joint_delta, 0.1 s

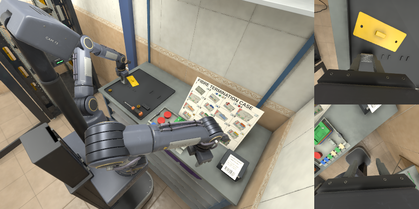R joints 30 -17 -1 114 -18 73 3, 243 -399 253, 0 0 -100, -50 -86 0, 56. L joints 34 39 9 86 -32 51 -6, 474 434 30, -1 0 -100, 2 -100 0, 35. Torso joints 575. Base. Camera -68 -456 902, 48 44 -76, 69 -72 2

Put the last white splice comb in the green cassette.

L483456509504515544500495 B500500500
